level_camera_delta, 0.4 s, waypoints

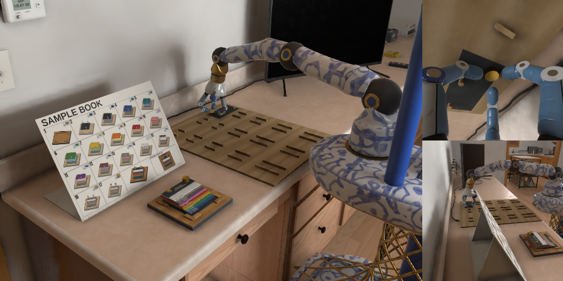R 8 710 1684, -14 98 14, -76 -19 62, 32, tips 0 -24 133, 21 12 133, -21 12 132. Base. Camera 1492, 0 45 89, 100 -1 0

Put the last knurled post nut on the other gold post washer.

R500510500500500500501t500500500i500500500m500500500 B500500500
